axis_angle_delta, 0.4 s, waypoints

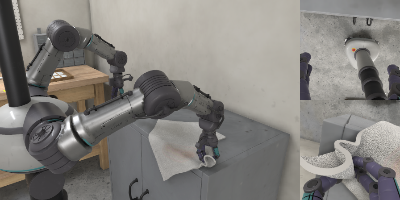R 438 -233 917, 5 -1 -100, -36 93 -3, 0, tips 0 -7 95, 8 7 95, -8 1 98. L 343 171 1014, 0 0 -100, 0 -100 0, 83, tips 0 50 96, 8 -49 97, -8 -49 97. Camera -62 -667 1351, 52 78 -34, 83 -56 -1

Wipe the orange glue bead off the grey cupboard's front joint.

right position: 0.1 -0.3 -0.1; rotation: -0.43 0.87 -0.24 0.2; thumb: 0.0 3.0 -2.8; index: 0.0 -2.5 -1.7; middle: 0.0 -3.0 -2.6
left position: 0.0 0.0 0.0
